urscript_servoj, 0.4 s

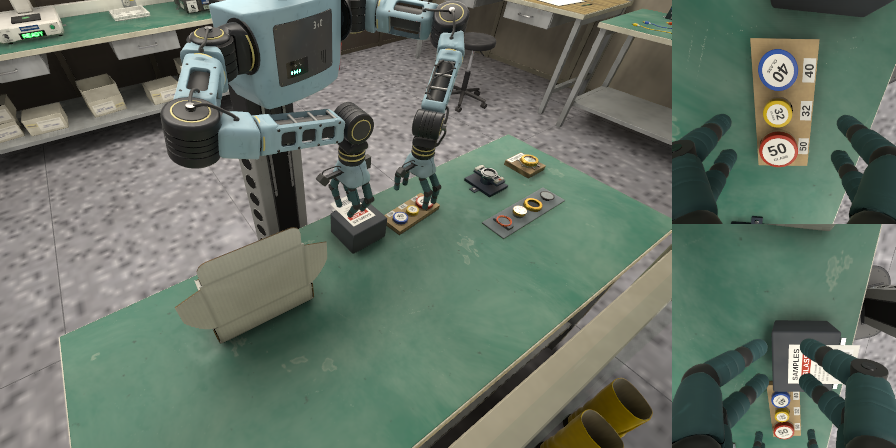R joints 83 48 -97 118 -100 81 83, 399 -145 170, 0 0 -100, -98 20 0, 28, tips 18 -22 131, 19 22 131, -19 22 131, -19 -23 131. L joints 90 25 -119 95 87 -61 63, 446 91 87, 0 0 -100, -99 14 0, 92, tips 19 54 131, 19 -54 131, -19 -54 132, -19 54 131. Torso joints 781. Base. Camera 819 -651 752, -48 52 -70, 74 67 -1
servoj([1.4509, 0.8350, -1.6957, 2.0644, -1.7515, 1.4207, 1.4462]) # right
rq_move(192) # right
set_thumb([0.018, -0.022, 0.131]) # right
set_index([0.019, 0.022, 0.131]) # right
set_middle([-0.019, 0.022, 0.131]) # right
set_ring([-0.019, -0.023, 0.131]) # right
servoj([1.5764, 0.4442, -2.0817, 1.6653, 1.5215, -1.0666, 1.0946]) # left
rq_move(44) # left
set_thumb([0.019, 0.054, 0.131]) # left
set_index([0.019, -0.054, 0.131]) # left
set_middle([-0.019, -0.054, 0.132]) # left
set_ring([-0.019, 0.054, 0.131]) # left
set_torso([0.781])
set_base([0.000, 0.000, 0.0000])

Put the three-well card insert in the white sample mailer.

set_thumb([0.019, -0.022, 0.131]) # right
servoj([1.4983, 0.4099, -2.1030, 1.5866, 1.4800, -1.0146, 1.0830]) # left
set_middle([-0.019, -0.054, 0.131]) # left
